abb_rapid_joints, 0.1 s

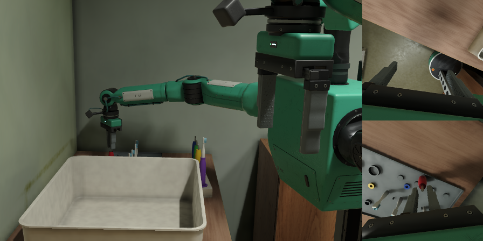R joints 85 68 -97 41 -83 82 -48, 553 -800 80, -1 1 -100, 35 -94 -1, 20. L joints 166 68 -134 97 118 -115 26, 431 488 474, 0 0 -100, 0 -100 0, 110. Torso joints 599. Base. Camera 685 968 606, -23 -95 -23, -97 23 2
T_ROB_R: MoveAbsJ [85.4,68.3,-96.8,41.3,-82.6,81.7,-48.0], vmax, fine, tool0;
T_ROB_R: g_MoveTo 20.1;
T_ROB_L: MoveAbsJ [166.5,67.7,-134.3,97.5,118.3,-115.3,25.6], vmax, fine, tool0;
T_ROB_L: g_MoveTo 110.0;
Set_torso [598.8];
Set_base [0.0,0.0,0.0];

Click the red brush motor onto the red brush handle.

T_ROB_R: MoveAbsJ [83.6,67.8,-96.6,40.6,-81.8,80.3,-48.4], vmax, fine, tool0;
Set_base [-0.1,0.0,0.0];
